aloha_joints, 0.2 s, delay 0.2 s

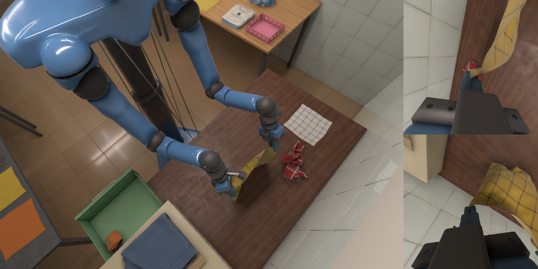R joints -16 20 103 -8 -93 148, 623 -94 340, 52 0 -86, -61 71 -37, 2. L joints 0 18 106 7 -93 -86, 622 187 340, 50 -12 -85, -86 -7 -50, 6. Torso joints 836. Base. Camera 686 -232 1232, -35 24 -90, 70 71 -8
[-0.004, 0.308, 1.849, 0.118, -1.624, -1.493, 0.06, -0.276, 0.345, 1.794, -0.142, -1.615, 2.589, 0.02, 0.836, 0.000, 0.000, 0.000]

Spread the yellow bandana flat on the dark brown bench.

[-0.028, 0.418, 1.658, 0.109, -1.500, -1.486, 0.04, -0.222, 0.445, 1.617, -0.122, -1.493, 2.540, 0.05, 0.836, 0.000, 0.000, 0.000]
